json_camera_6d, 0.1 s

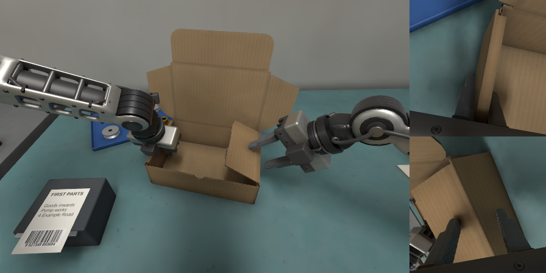R 132 42 437, -59 32 74, 64 74 20, 50. L -108 40 534, 9 42 90, 97 17 -17, 9. Base. Head 12 42. Camera 408, 0 -74 -67
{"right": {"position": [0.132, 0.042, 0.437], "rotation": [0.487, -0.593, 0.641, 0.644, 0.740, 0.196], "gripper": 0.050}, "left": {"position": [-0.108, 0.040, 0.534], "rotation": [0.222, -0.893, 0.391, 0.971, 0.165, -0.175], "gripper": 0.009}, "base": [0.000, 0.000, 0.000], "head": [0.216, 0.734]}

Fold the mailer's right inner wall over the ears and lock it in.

{"right": {"position": [0.122, 0.050, 0.457], "rotation": [0.475, -0.663, 0.579, 0.771, 0.631, 0.090], "gripper": 0.051}, "left": {"position": [-0.105, 0.040, 0.535], "rotation": [0.235, -0.902, 0.363, 0.966, 0.175, -0.192], "gripper": 0.000}, "base": [0.000, 0.000, 0.000], "head": [0.216, 0.734]}
